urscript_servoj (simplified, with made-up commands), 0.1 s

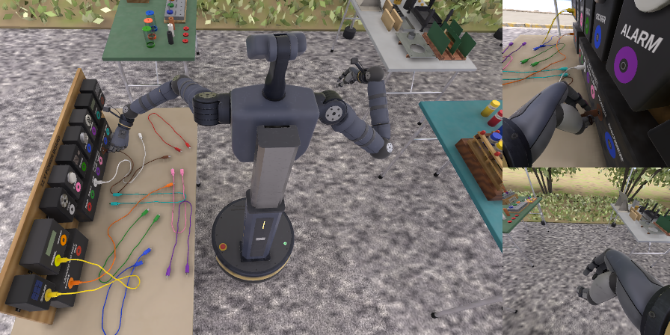R joints -19 51 46 128 74 -80 41, 407 -398 1117, 19 50 -85, 94 -34 0, 13, tips 15 27 124, 16 67 126, 6 43 74, -10 40 66, -22 39 60. L joints 67 19 122 65 35 44 -29, 235 737 855, -7 64 -77, 99 11 0, 2, tips 15 -34 124, 16 -58 126, 7 -45 63, -10 -43 56, -22 -42 51. Torso joints 783. Base. Camera -716 177 2057, 56 -9 -82, -8 -100 6
right: servoj([-0.3390, 0.8864, 0.8094, 2.2396, 1.2880, -1.3942, 0.7151])
right: rq_move(220)
right: set_thumb([0.015, 0.027, 0.124])
right: set_index([0.016, 0.067, 0.126])
right: set_middle([0.006, 0.043, 0.074])
right: set_ring([-0.010, 0.040, 0.066])
right: set_little([-0.022, 0.039, 0.060])
left: servoj([1.1730, 0.3278, 2.1366, 1.1344, 0.6166, 0.7639, -0.5008])
left: rq_move(249)
left: set_thumb([0.015, -0.034, 0.124])
left: set_index([0.016, -0.058, 0.126])
left: set_middle([0.007, -0.045, 0.063])
left: set_ring([-0.010, -0.043, 0.056])
left: set_little([-0.022, -0.042, 0.051])
set_torso([0.783])
set_base([0.000, 0.000, 0.0000])

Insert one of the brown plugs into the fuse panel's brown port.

right: rq_move(221)
right: set_index([0.016, 0.067, 0.125])
right: set_little([-0.021, 0.039, 0.060])
left: servoj([1.1754, 0.3217, 2.1353, 1.1422, 0.6170, 0.7596, -0.4996])
left: rq_move(243)
left: set_thumb([0.014, -0.032, 0.124])
left: set_index([0.015, -0.061, 0.126])
left: set_middle([0.007, -0.045, 0.064])
left: set_little([-0.022, -0.041, 0.052])
set_base([0.000, 0.000, -0.0004])
